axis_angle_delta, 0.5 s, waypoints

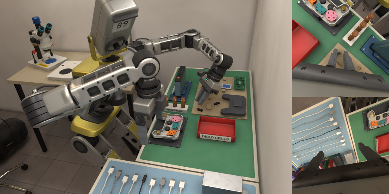R 354 -317 247, 0 0 -100, 0 100 0, 110. L 396 125 58, -40 -29 -87, -58 81 0, 20. Base. Camera 607 -848 738, -37 75 -54, 92 39 -9

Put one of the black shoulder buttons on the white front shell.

right position: 0.0 0.0 0.0; rotation: 0.00 -0.99 0.10 0.3
left position: 0.2 -0.3 -0.2; rotation: 0.14 -0.49 -0.86 45.0
base: 0.0 0.0 0.0
